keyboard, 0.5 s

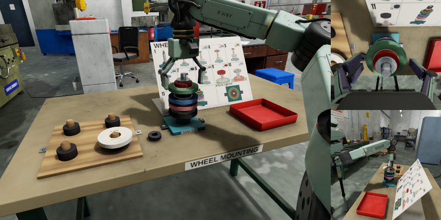R 53 216 655, 0 100 0, 96 0 29, 112. Base. Camera 359, -1 42 91, 100 3 0

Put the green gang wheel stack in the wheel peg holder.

> f4 x22
